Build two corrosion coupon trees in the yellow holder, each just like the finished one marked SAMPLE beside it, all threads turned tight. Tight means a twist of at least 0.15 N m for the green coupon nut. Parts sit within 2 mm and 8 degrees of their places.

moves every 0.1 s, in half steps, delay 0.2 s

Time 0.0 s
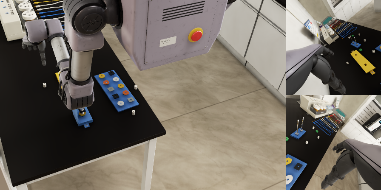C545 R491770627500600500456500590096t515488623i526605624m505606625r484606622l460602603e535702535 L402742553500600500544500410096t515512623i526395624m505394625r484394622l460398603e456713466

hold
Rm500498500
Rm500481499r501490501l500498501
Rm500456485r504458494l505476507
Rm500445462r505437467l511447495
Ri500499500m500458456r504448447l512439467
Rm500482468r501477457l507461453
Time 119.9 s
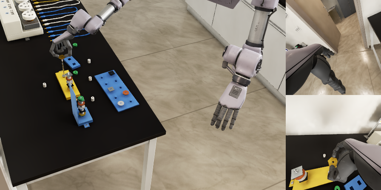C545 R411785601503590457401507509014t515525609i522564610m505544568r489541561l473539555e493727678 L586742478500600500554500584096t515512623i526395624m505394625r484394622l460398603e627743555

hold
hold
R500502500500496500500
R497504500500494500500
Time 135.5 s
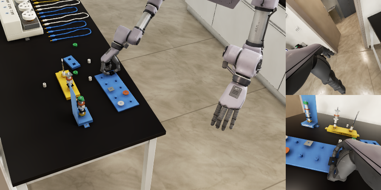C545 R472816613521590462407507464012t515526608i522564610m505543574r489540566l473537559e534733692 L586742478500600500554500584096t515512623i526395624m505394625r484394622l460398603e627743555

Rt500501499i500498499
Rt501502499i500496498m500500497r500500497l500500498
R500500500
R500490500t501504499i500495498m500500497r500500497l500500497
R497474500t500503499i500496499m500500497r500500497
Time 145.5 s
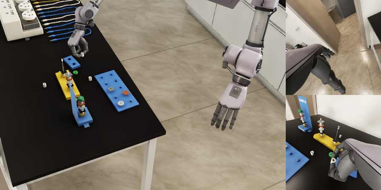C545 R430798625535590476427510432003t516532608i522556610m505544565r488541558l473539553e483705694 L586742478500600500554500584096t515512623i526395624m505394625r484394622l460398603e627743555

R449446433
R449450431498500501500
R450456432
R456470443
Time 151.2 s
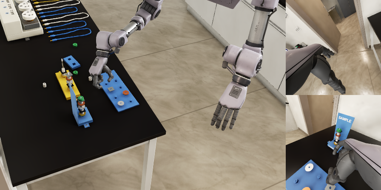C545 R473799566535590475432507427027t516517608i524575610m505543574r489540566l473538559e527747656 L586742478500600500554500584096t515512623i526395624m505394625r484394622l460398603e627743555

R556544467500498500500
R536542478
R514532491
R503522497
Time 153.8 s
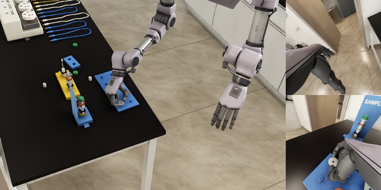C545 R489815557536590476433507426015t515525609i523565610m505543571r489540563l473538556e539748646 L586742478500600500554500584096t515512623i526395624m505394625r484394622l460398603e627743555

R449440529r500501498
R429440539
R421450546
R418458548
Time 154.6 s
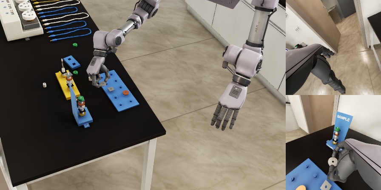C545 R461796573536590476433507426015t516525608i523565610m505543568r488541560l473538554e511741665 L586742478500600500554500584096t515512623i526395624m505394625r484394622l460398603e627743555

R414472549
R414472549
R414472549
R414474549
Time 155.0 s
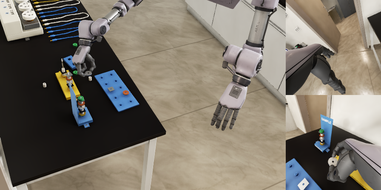C545 R442789584536590476433507426015t516525608i523565610m505543568r489541560l473538554e494729674 L586742478500600500554500584096t515512623i526395624m505394625r484394622l460398603e627743555

R414476549
R414478549
R417484550t500502499i500496498
R430492541
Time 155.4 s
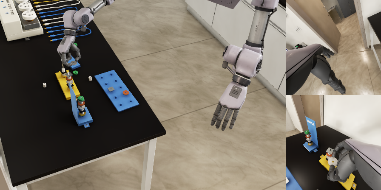C545 R423784595536590475433507426015t516525608i523565610m505543568r488541560l473538554e481718676 L586742478500600500554500584096t515512623i526395624m505394625r484394622l460398603e627743555

R450500527t500504499i499495498m500501499r500501499l500501499
R474510516i500494498m500501498r500501498
R493516503m500501498l500501498
R500512500i499495499m500500498
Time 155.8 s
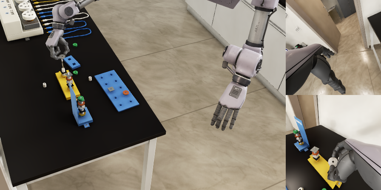C545 R411783601536590475433506426015t515525609i523565610m505544567r488542559l472539554e476715672 L586742478500600500554500584096t515512623i526395624m505394625r484394622l460398603e627743555

Rt502502499i500497499m500500499l500499500
R500500500m500499501r500500501l500499501
Rl500499502
Rm500500502r500499502
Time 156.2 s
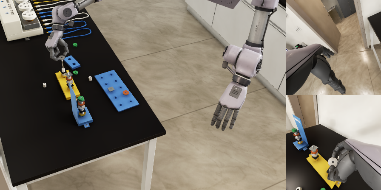C545 R411785601536590476433507426015t516525609i522565610m505544566r488542558l473539553e477716671 L586742478500600500554500584096t515512623i526395624m505394625r484394622l460398603e627743555

R500502500t500502499m500500502
R500504500r500499502l500500501
R500506500m500500502
R499508498l500500501
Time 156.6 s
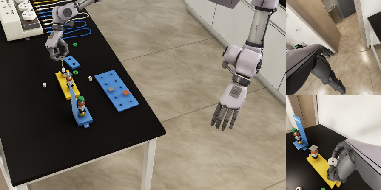C545 R412785601536590476433507426015t516525609i522565610m505544568r489541560l473538555e477716671 L586742478500600500554500584096t515512623i526395624m505394625r484394622l460398603e627743555

R499510498
R500512500
R498518501r500500501
R498528501l500500501
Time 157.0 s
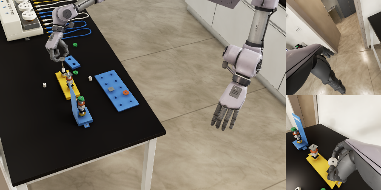C545 R411788601536590476433507426015t515525609i522565610m505544569r489541561l473538556e477717669 L586742478500600500554500584096t515512623i526395624m505394625r484394622l460398603e627743555

R500546500
R500558500
R502548499
R500534500t501501499i500498499
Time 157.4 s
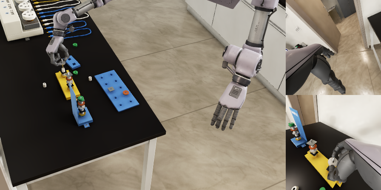C545 R411797601536590475433507426015t515525609i522565610m505544569r489541562l473538556e478721662 L586742478500600500554500584096t515512623i526395624m505394625r484394622l460398603e627743555

R498520501t500501500i500499500
R500512500t500499500i500501500
hold
R500502500t500498500i500502500
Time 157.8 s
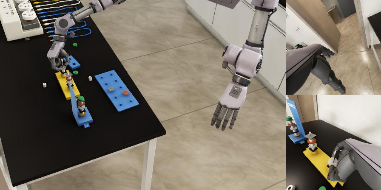C545 R411802601536590475433506426015t515525609i523565610m505544569r489541562l473539556e478722657 L586742478500600500554500584096t515512623i526395624m505394625r484394622l460398603e627743555

Rt500496500i501505500m500500502r500500502l500500501
Rt500493501i501508499m500500503r500500503l500499502
Rt500493500i501508499m500500504l500499502
Rt500497499l500499502
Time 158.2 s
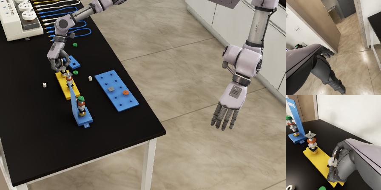C545 R411802601536590475433507426022t515520609i523570610m505544571r489541564l473538557e478722656 L586742478500600500554500584096t515512623i526395624m505394625r484394622l460398603e627743555

Rr500499501
R500496500
R500476500
R498450501
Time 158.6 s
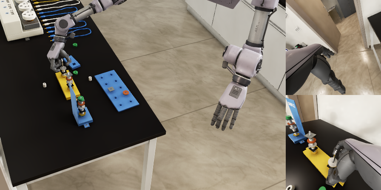C545 R411802601536590476433507426028t515517608i523575609m505544574r489540566l473537559e478722657 L586742478500600500554500584096t515512623i526395624m505394625r484394622l460398603e627743555

R498424501
R506410501500498500500t500503500i500498500
R541428500500488500500t500506500i499495500
R581464501500480497500
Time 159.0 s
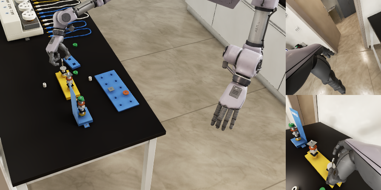C545 R413785601535591477434506425026t515518608i523574609m505544574r489540566l473537559e477717670 L586742478500600500554500584096t515512623i526395624m505394625r484394622l460398603e627743555

R602506502502476496500t500504500i500495500
R602530502500474497500i500496500
R589554502500474497500t500502500
R574574502503474497500
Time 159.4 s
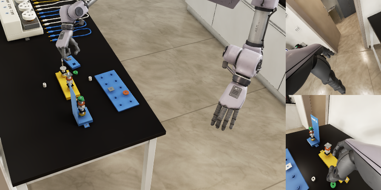C545 R431786602539590484447508416018t516523608i523569609m505544574r489540566l473537559e481713683 L586742478500600500554500584096t515512623i526395624m505394625r484394622l460398603e627743555

R556590499503474497500t500498500i500499500
R538596500502476499500t500501500i500496499m500500499r500501499l500500499
R522582498502480499500i500499500m500500501r500501500l500500501
R509564498503484500500t500501500i500499500m500499500l500501500
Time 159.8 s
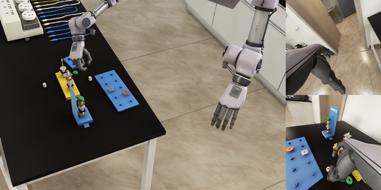C545 R444804603543590493464510407017t515524608i523566609m505544574r489540566l473537559e489725675 L587742478500600500554500584096t515512623i526395624m505394625r484394622l460398603e627743555

R502542499t500501500i500502500m500500501r500500501l500500501
R500526500501496502500i500502500
R501510502
R500502500
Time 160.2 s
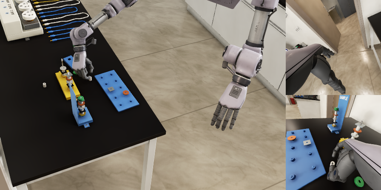C545 R446814603543590497471511405015t516526608i523567609m505544574r489540566l473537560e490730665 L586742478500600500554500584096t515512623i526395624m505394625r484394622l460398603e627743555

hold
hold
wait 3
R500512500
R500524500t500502500i500499500
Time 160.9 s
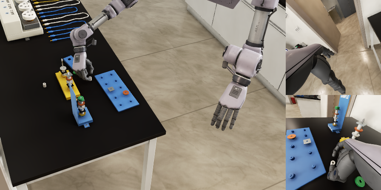C545 R446815603543590497471511405015t516526608i523567609m505544574r489540566l473537560e490731665 L586742478500600500554500584096t515512623i526395624m505394625r484394622l460398603e627743555

R500526500t500505500i500495500
R499520498t500508500i499492500
R500512500t500504500i500495500
R500504500t500501499i500499499m500500499r500500499l500500499
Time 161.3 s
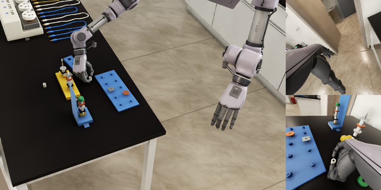C545 R446820603543590497471511405008t516530608i522563609m505544574r489540566l473537560e490732660 L586742478500600500554500584096t515512623i526395624m505394625r484394622l460398603e627743555

Rt500496500i500499500m500499500r500499500
Rt500499500i500496500m500499500
Rt500503501i500496501
Rt500505500
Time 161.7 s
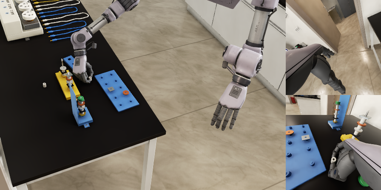C545 R446820603543590497471511405006t516530608i522559609m505543574r489540566l473537559e490732659 L586742478500600500554500584096t515512623i526395624m505394625r484394622l460398603e627743555

Rt500505500m500501500
Rt500501499i500498499r500501499
R500498500t501502498i500495497m500500497r500500497l500500498
R500488500
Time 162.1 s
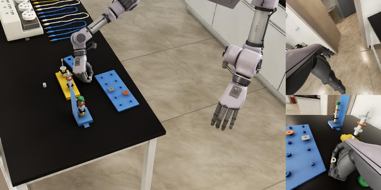C545 R445820603543590497471511405003t515533609i522558610m505544574r489540566l473537559e490732660 L586742478500600500554500584096t515512623i526395624m505394625r484394622l460398603e627743555

R498474501500502500500t501504499m500500497r500500497l500500497
R494446502500512500500m500500497r500500497
R490420503499520498500m500500497r500500497l500500498
R481410502497524500500m500500497r500500497l500500498
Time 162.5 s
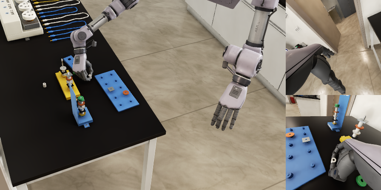C545 R445814603543590496468511406003t516533608i522557609m505543571r489540562l473537556e491730667 L586742478500600500554500584096t515512623i526395624m505394625r484394622l460398603e627743555

R472412500497526500500
R459416497497526500500t500504498m500500497r500501498l500501498
R446422497497526500500
R435434499497524500500
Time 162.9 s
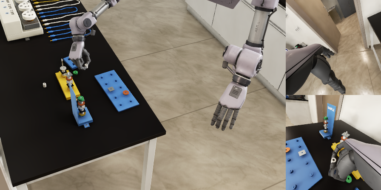C545 R439795603541590487451510413003t516533608i522557609m505543567r489540559l473538554e486719681 L587742478500600500554500584096t515512623i526395624m505394625r484394622l460398603e627743555

R428446500499524498500m500501498r500501499l500501499
R419458499500526500500
R418472497498524501500
R431492497498520501500
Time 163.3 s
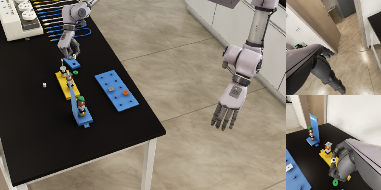C545 R423782602538590479435509424003t515533608i522557609m505544564r488541558l473539552e479712682 L586742478500600500554500584096t515512623i526395624m505394625r484394622l460398603e627743555

R450508499498516501500
R476516499
R493518501501502502500
R500512500
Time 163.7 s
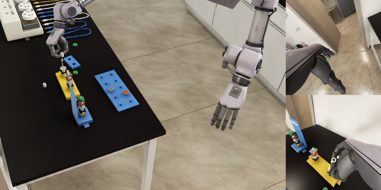C545 R412782601535590474427508432003t515533608i522557609m505544564r488542558l473539552e477714675 L586742478500600500554500584096t515512623i526395624m505394625r484394622l460398603e627743555

hold
hold
hold
R500502500498500501500
R500504500497500503500
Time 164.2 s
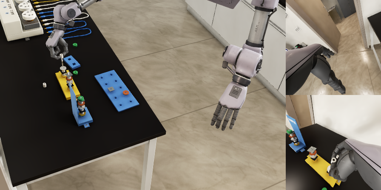C545 R412784601535590474427508432003t515533608i522557609m505544564r488542558l473539552e478716674 L586742478500600500554500584096t515512623i526395624m505394625r484394622l460398603e627743555

R500506500497500503500
R500508500
R500510500
R500512500
